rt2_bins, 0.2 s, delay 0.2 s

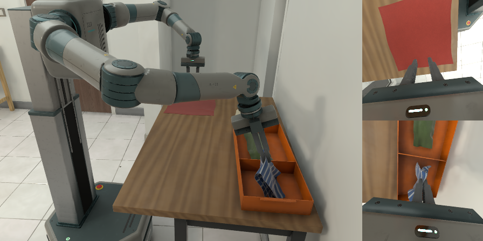R 798 -344 114, 36 0 -93, 93 3 36, 3. L 488 389 81, 0 -5 -100, -100 0 0, 36. Base. Camera 639 -1117 625, -13 88 -45, 99 14 -1

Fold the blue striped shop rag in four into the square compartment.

0 120 128 147 130 138 128 254 128 128 128 128 128 128 183 128 128 128
